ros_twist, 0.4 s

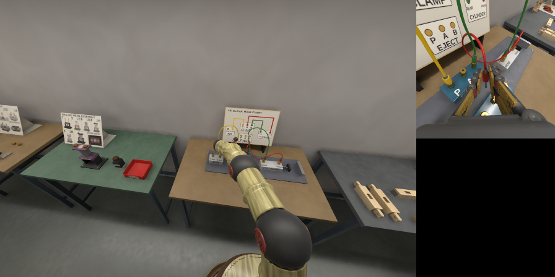R 820 -47 148, 35 -74 -57, -81 -55 22, 15. Base. Camera 66 199 961, 74 4 -67, 5 -100 0

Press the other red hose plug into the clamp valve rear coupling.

twist: {linear: {x: -0.001, y: 0.022, z: 0.064}, angular: {x: -0.30, y: -0.45, z: 0.41}}
gripper: {position: 0.000}
cmd_vel: {linear: {x: 0.000, y: 0.000}, angular: {z: 0.000}}
